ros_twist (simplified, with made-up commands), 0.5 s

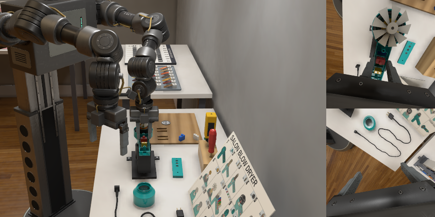R 670 -369 349, 0 0 -100, 100 -5 0, 110. L 531 -9 166, 0 0 -100, 78 62 0, 33. Base. Camera 1305 -1054 900, -50 76 -43, 83 56 2

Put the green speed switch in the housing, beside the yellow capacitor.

right_twist: {linear: {x: 0.000, y: 0.000, z: 0.000}, angular: {x: 0.00, y: 0.00, z: 0.00}}
right_gripper: {position: 0.110}
left_twist: {linear: {x: -0.071, y: 0.101, z: 0.108}, angular: {x: 0.00, y: 0.00, z: 0.00}}
left_gripper: {position: 0.046}
cmd_vel: {linear: {x: 0.000, y: 0.000}, angular: {z: 0.000}}
